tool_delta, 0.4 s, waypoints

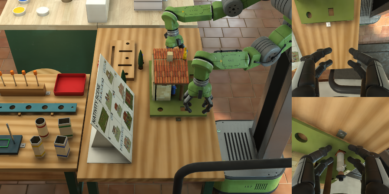R 175 1340 1594, 17 95 -26, 86 -1 51, 40, tips 19 -28 146, 18 28 147, -18 27 147, -18 -27 146. L 222 1187 1105, 0 100 1, 100 0 -9, 42, tips 19 29 147, 18 -29 146, -18 -29 146, -18 28 146. Base. Camera 1383, 0 71 70, 100 -1 0

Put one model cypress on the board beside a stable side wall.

R492501448500500500501t500499501i500500500m500500500r500499500 L500499500500500500499t500501500i500500500m500500500r500500500 B500500500
